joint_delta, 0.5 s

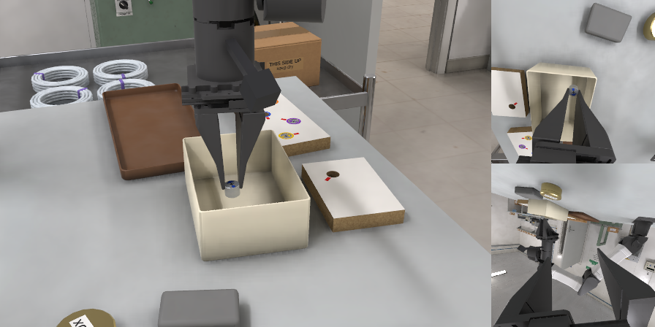R joints 64 -70 166 9 93 -22, 193 -91 125, 48 84 -26, -85 37 -37, 75. L joints 21 33 72 74 86 108, 445 95 80, -1 -7 -100, -100 5 0, 14. Camera 387 -382 363, 13 86 -49, 99 -16 -1

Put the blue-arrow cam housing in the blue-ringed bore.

L437476515432522078490
